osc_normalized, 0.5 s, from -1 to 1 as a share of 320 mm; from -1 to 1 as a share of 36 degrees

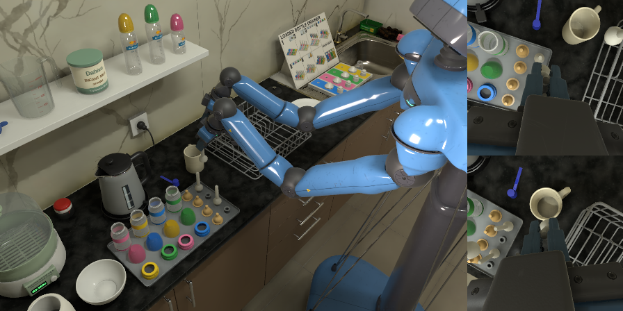R 766 -93 246, 46 11 -88, 23 -97 0, 12. L 717 48 252, 46 -14 -88, -29 -96 0, 12. Base. Camera 264 1028 1152, 24 -71 -66, -95 -31 -1

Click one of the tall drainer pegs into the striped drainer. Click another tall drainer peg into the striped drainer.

[0.038, -0.052, -0.031, 0.007, 0.001, -0.139, 1.00, 0.042, -0.024, -0.044, 0.003, 0.012, 0.099, 1.00, 0.000, 0.000, 0.000]
